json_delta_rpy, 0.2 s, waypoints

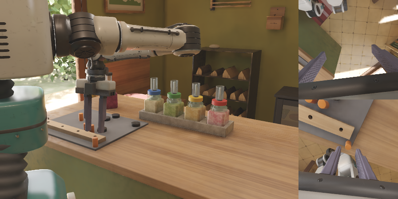R 247 -288 76, -10 9 -99, -66 -75 0, 40. L 316 197 289, 0 0 -100, 0 100 0, 128. Base. Camera -701 -144 439, 91 -33 -27, -34 -94 0

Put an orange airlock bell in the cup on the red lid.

{"right": {"position": {"x": -0.3, "y": 1.4, "z": -10.1}}}
